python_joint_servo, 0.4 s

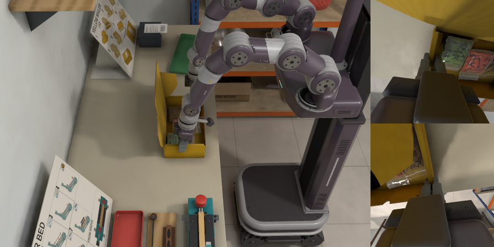R joints -17 64 -5 103 0 18 18, 461 -68 64, 2 0 -100, -1 -100 0, 8. L joints 1 52 20 83 -3 15 1, 521 198 63, 15 2 -99, -1 -100 -2, 18. Torso joints 784. Base. Camera 531 1273 1344, -1 -68 -73, -100 2 0
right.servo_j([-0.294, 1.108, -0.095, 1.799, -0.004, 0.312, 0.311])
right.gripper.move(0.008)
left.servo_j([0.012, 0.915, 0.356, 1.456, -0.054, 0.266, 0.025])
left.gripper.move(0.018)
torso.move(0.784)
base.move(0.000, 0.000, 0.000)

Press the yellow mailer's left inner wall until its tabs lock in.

right.servo_j([-0.293, 1.113, -0.096, 1.794, -0.005, 0.318, 0.315])
right.gripper.move(0.000)
left.servo_j([0.011, 0.925, 0.357, 1.448, -0.043, 0.264, 0.018])
left.gripper.move(0.017)
